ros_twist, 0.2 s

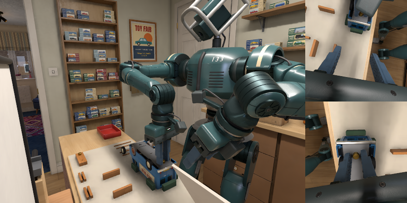R 431 68 96, -1 0 -100, 100 8 -1, 20. L 447 212 166, -6 -57 -82, -99 13 -1, 60. Base. Camera 773 432 390, -63 -75 -21, -76 64 -2

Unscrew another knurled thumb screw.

right_twist: {linear: {x: 0.000, y: 0.001, z: 0.001}, angular: {x: 0.01, y: 0.00, z: -2.10}}
right_gripper: {position: 0.020}
left_twist: {linear: {x: 0.000, y: 0.000, z: 0.000}, angular: {x: 0.00, y: 0.00, z: 0.00}}
left_gripper: {position: 0.060}
cmd_vel: {linear: {x: 0.000, y: 0.000}, angular: {z: 0.00}}
